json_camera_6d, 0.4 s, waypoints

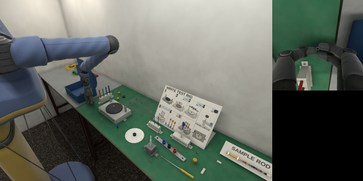R -439 124 1460, 5 85 52, -65 -37 67, 4, tips 0 -15 158, 15 12 160, -15 11 160. Base. Camera 1653, -5 -85 -52
{"arm": {"position": [-0.439, 0.124, 1.460], "rotation": [-0.759, 0.372, -0.535, -0.649, -0.368, 0.665], "gripper": 0.004, "thumb": [0.000, -0.015, 0.158], "index": [0.015, 0.012, 0.160], "middle": [-0.015, 0.011, 0.160]}, "base": [0.000, 0.000, 0.000]}

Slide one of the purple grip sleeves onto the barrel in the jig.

{"arm": {"position": [-0.440, 0.116, 1.455], "rotation": [-0.759, 0.372, -0.535, -0.649, -0.368, 0.666], "gripper": 0.002, "thumb": [0.000, -0.014, 0.158], "index": [0.015, 0.011, 0.160], "middle": [-0.015, 0.010, 0.160]}, "base": [0.000, 0.000, 0.000]}
